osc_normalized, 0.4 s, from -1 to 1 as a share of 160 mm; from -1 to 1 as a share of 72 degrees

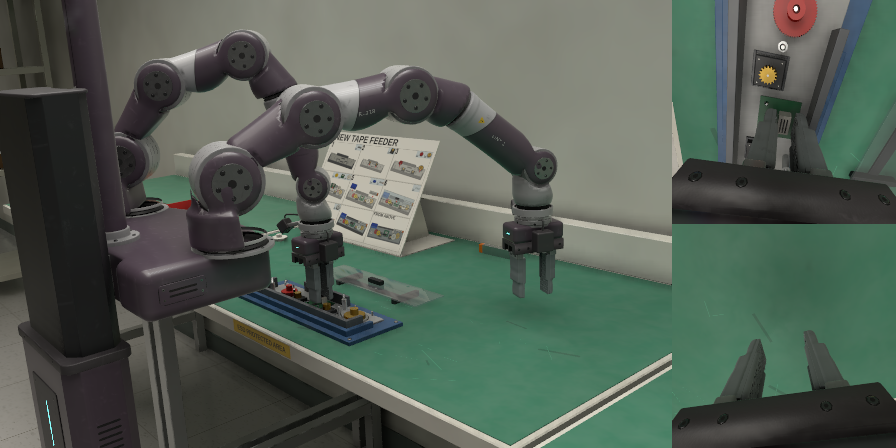R 558 -377 68, 0 1 -100, 92 -40 0, 44. L 334 -34 34, 0 0 -100, 100 1 0, 19. Base. Camera -484 -1183 527, 58 77 -24, 79 -61 -6

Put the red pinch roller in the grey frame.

[-0.004, -0.003, 0.001, 0.000, 0.000, 0.000, 0.06, 0.027, 0.034, 0.138, 0.000, 0.000, 0.000, 0.07, 0.000, 0.000, 0.000]
